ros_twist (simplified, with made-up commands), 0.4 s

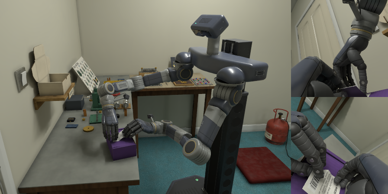R 575 21 882, 1 3 -100, 6 100 3, 22, tips 15 28 124, 21 65 126, 4 65 125, -12 66 121, -27 68 109. L 519 24 892, 92 2 -39, -36 -30 -88, 0, tips 15 -41 124, 21 -52 125, 4 -46 124, -13 -47 122, -28 -49 109. Base. Camera 750 998 1466, -31 -88 -36, -94 33 0

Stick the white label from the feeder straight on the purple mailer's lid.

right_twist: {linear: {x: 0.000, y: 0.000, z: 0.000}, angular: {x: 0.00, y: 0.00, z: 0.00}}
right_gripper: {position: 0.022}
right_thumb: {thumb_x: 0.000, thumb_y: 0.000, thumb_z: 0.000}
right_index: {index_x: 0.000, index_y: 0.000, index_z: 0.000}
right_middle: {middle_x: 0.000, middle_y: 0.000, middle_z: 0.000}
right_ring: {ring_x: 0.000, ring_y: 0.000, ring_z: 0.000}
right_little: {little_x: 0.000, little_y: 0.000, little_z: 0.000}
left_twist: {linear: {x: 0.001, y: 0.001, z: 0.003}, angular: {x: 0.00, y: 0.00, z: 0.00}}
left_gripper: {position: 0.000}
left_thumb: {thumb_x: 0.002, thumb_y: 0.008, thumb_z: 0.004}
left_index: {index_x: 0.001, index_y: -0.008, index_z: 0.004}
left_middle: {middle_x: 0.000, middle_y: 0.000, middle_z: 0.000}
left_ring: {ring_x: 0.000, ring_y: 0.000, ring_z: 0.000}
left_little: {little_x: 0.000, little_y: 0.000, little_z: 0.000}
cmd_vel: {linear: {x: 0.000, y: 0.000}, angular: {z: 0.000}}
